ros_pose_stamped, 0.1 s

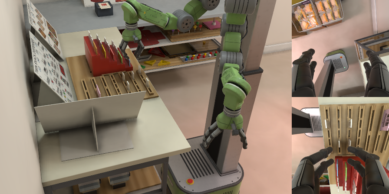R 424 -156 1031, 0 0 -100, 100 1 0, 37, tips 18 -27 146, 18 26 146, -18 26 146, -18 -26 147. L 244 507 971, 0 0 -100, 95 -32 0, 126, tips 18 74 147, 18 -74 147, -18 -74 147, -18 74 147. Base. Camera 840 1282 1872, -26 -76 -60, -95 32 2
right_pose: {position: {x: 0.4240, y: -0.1556, z: 1.0310}, orientation: {x: 0.704, y: 0.710, z: 0.000, w: 0.001}}
right_gripper: {position: 0.0366}
right_thumb: {thumb_x: 0.0185, thumb_y: -0.0265, thumb_z: 0.1464}
right_index: {index_x: 0.0184, index_y: 0.0261, index_z: 0.1461}
right_middle: {middle_x: -0.0184, middle_y: 0.0264, middle_z: 0.1465}
right_ring: {ring_x: -0.0184, ring_y: -0.0262, ring_z: 0.1466}
left_pose: {position: {x: 0.2443, y: 0.5068, z: 0.9708}, orientation: {x: -0.813, y: -0.583, z: -0.001, w: 0.000}}
left_gripper: {position: 0.1261}
left_thumb: {thumb_x: 0.0184, thumb_y: 0.0740, thumb_z: 0.1466}
left_index: {index_x: 0.0184, index_y: -0.0741, index_z: 0.1465}
left_middle: {middle_x: -0.0184, middle_y: -0.0741, middle_z: 0.1465}
left_ring: {ring_x: -0.0184, ring_y: 0.0741, ring_z: 0.1465}
base: {forward: 0.0000, left: 0.0000, turn_left: 0.000}

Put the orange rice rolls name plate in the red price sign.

finished: true
